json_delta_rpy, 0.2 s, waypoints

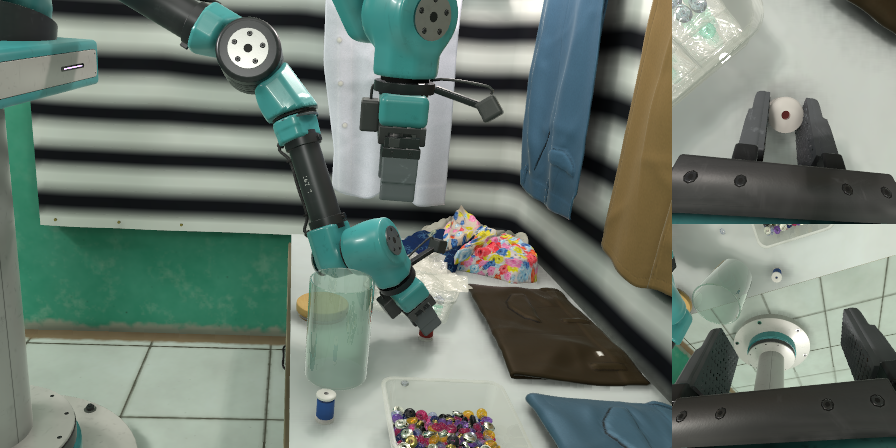R 691 -215 367, 0 0 -100, 0 -100 0, 94. L 783 87 39, 55 26 -79, 42 -91 0, 27. Camera 646 -989 557, -3 95 -31, 100 5 6

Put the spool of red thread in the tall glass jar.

{"left": {"position": {"x": -1.3, "y": 1.0, "z": 21.4}, "rotation": {"roll": -1.5, "pitch": 3.2, "yaw": 0.0}, "grip": 0.20}}
